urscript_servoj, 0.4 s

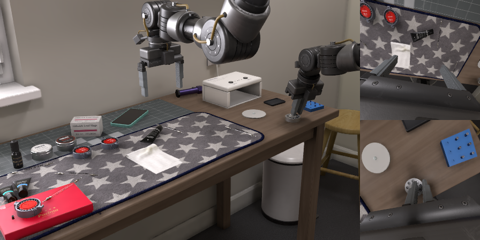R joints 1 -1 -9 80 19 -62 6, 473 -243 29, 33 -9 -94, -27 -96 0, 13. L joints 30 -2 -5 70 2 -100 3, 595 218 182, 0 0 -100, 0 -100 0, 110. Torso joints 945. Camera -391 874 546, 75 -55 -37, -60 -80 -4
servoj([0.0193, -0.0177, -0.1649, 1.3967, 0.3397, -1.0778, 0.1072]) # right
rq_move(225) # right
servoj([0.5216, -0.0392, -0.0822, 1.2215, 0.0429, -1.7443, 0.0485]) # left
rq_move(0) # left
set_torso([0.945])

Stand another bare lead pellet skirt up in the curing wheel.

servoj([0.0113, -0.0033, -0.1436, 1.4514, 0.3245, -1.1228, 0.0936]) # right
